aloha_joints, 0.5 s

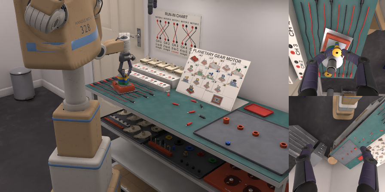R joints 154 -8 -141 67 -75 79 54, 385 -140 639, 0 0 -100, 0 100 0, 126, tips 0 -74 146, 0 74 147. L joints -6 8 49 95 52 -102 -45, 131 566 118, 0 1 -100, -57 -82 0, 20, tips 0 19 145, 0 -18 146. Torso joints 711. Base. Camera 520 -1330 809, -13 91 -40, 99 14 -1
[-0.101, 0.148, 0.854, 1.665, 0.915, -1.785, -0.794, 0.16, 0.000, 0.019, 0.145, 0.000, -0.018, 0.146, 2.680, -0.138, -2.462, 1.178, -1.302, 1.378, 0.944, 1.00, 0.000, -0.074, 0.146, 0.000, 0.074, 0.147, 0.711, 0.000, 0.000, 0.000]

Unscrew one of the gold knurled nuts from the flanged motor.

[-0.118, 0.200, 0.772, 1.629, 1.140, -1.816, -0.275, 0.04, 0.000, 0.009, 0.142, 0.000, -0.003, 0.140, 2.680, -0.137, -2.462, 1.178, -1.302, 1.377, 0.944, 1.00, 0.000, -0.074, 0.146, 0.000, 0.074, 0.147, 0.711, 0.000, 0.000, 0.000]
